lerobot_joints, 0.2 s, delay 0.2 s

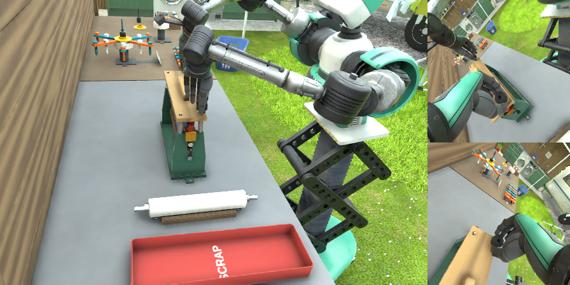R joints 131 13 -120 70 102 -111 138, 560 -146 241, 1 0 -100, -7 -100 0, 28, tips 15 25 124, 21 68 125, 4 69 125, -13 68 121, -27 70 110. L joints 109 37 -87 64 129 -92 -73, 557 156 244, 1 0 -100, 26 97 0, 27, tips 15 -26 125, 21 -68 126, 4 -68 126, -12 -68 122, -27 -71 110. Torso joints 222. Base. Camera 741 958 664, -23 -80 -55, -97 22 8
{"right_j1.pos": 130.7, "right_j2.pos": 13.0, "right_j3.pos": -120.0, "right_j4.pos": 70.1, "right_j5.pos": 102.4, "right_j6.pos": -111.0, "right_j7.pos": 137.6, "right_grip.pos": 29, "right_thumb_x.pos": 14.7, "right_thumb_y.pos": 24.9, "right_thumb_z.pos": 124.1, "right_index_x.pos": 21.1, "right_index_y.pos": 67.7, "right_index_z.pos": 125.2, "right_middle_x.pos": 3.6, "right_middle_y.pos": 68.6, "right_middle_z.pos": 124.8, "right_ring_x.pos": -12.6, "right_ring_y.pos": 67.7, "right_ring_z.pos": 121.3, "right_little_x.pos": -27.5, "right_little_y.pos": 69.9, "right_little_z.pos": 109.5, "left_j1.pos": 109.4, "left_j2.pos": 37.4, "left_j3.pos": -86.6, "left_j4.pos": 64.5, "left_j5.pos": 129.2, "left_j6.pos": -92.0, "left_j7.pos": -72.6, "left_grip.pos": 29, "left_thumb_x.pos": 15.1, "left_thumb_y.pos": -25.8, "left_thumb_z.pos": 124.9, "left_index_x.pos": 21.2, "left_index_y.pos": -68.3, "left_index_z.pos": 126.2, "left_middle_x.pos": 4.1, "left_middle_y.pos": -68.2, "left_middle_z.pos": 125.5, "left_ring_x.pos": -12.4, "left_ring_y.pos": -67.6, "left_ring_z.pos": 122.0, "left_little_x.pos": -27.4, "left_little_y.pos": -71.0, "left_little_z.pos": 109.5, "t1.pos": 221.9, "forward.pos": 0.0, "left.pos": 0.0, "turn_left.pos": 0.0}

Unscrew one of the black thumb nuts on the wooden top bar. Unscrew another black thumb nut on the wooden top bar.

{"right_j1.pos": 133.4, "right_j2.pos": 17.5, "right_j3.pos": -119.4, "right_j4.pos": 79.9, "right_j5.pos": 97.0, "right_j6.pos": -104.6, "right_j7.pos": 127.4, "right_grip.pos": 12, "right_thumb_x.pos": 15.3, "right_thumb_y.pos": 31.7, "right_thumb_z.pos": 123.3, "right_index_x.pos": 21.1, "right_index_y.pos": 63.7, "right_index_z.pos": 124.4, "right_middle_x.pos": 4.6, "right_middle_y.pos": 66.9, "right_middle_z.pos": 124.8, "right_ring_x.pos": -12.6, "right_ring_y.pos": 62.6, "right_ring_z.pos": 121.3, "right_little_x.pos": -27.3, "right_little_y.pos": 65.2, "right_little_z.pos": 109.5, "left_j1.pos": 109.8, "left_j2.pos": 43.7, "left_j3.pos": -86.5, "left_j4.pos": 74.8, "left_j5.pos": 124.8, "left_j6.pos": -82.1, "left_j7.pos": -56.0, "left_grip.pos": 10, "left_thumb_x.pos": 16.1, "left_thumb_y.pos": -39.1, "left_thumb_z.pos": 121.8, "left_index_x.pos": 21.1, "left_index_y.pos": -59.5, "left_index_z.pos": 124.3, "left_middle_x.pos": 4.0, "left_middle_y.pos": -65.0, "left_middle_z.pos": 124.4, "left_ring_x.pos": -12.4, "left_ring_y.pos": -61.1, "left_ring_z.pos": 122.0, "left_little_x.pos": -27.4, "left_little_y.pos": -63.1, "left_little_z.pos": 109.5, "t1.pos": 222.3, "forward.pos": -0.1, "left.pos": 0.0, "turn_left.pos": 0.0}
